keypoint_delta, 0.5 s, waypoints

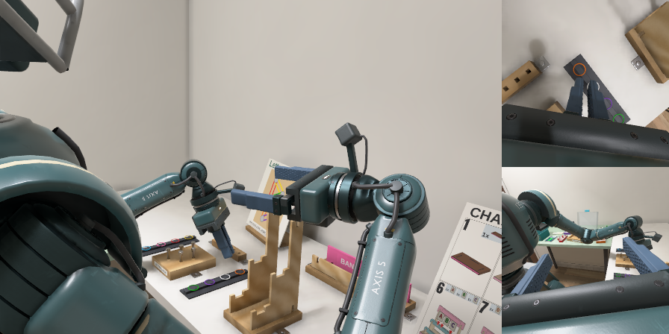R 24 190 631, -82 7 56, 56 -9 83, 110. L -40 461 960, 41 91 -9, -21 -1 -98, 9. Base. Camera 530, 1 25 97, 100 -3 0

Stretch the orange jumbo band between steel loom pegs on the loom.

R500500500 L530545495500499495502499503 B500500500
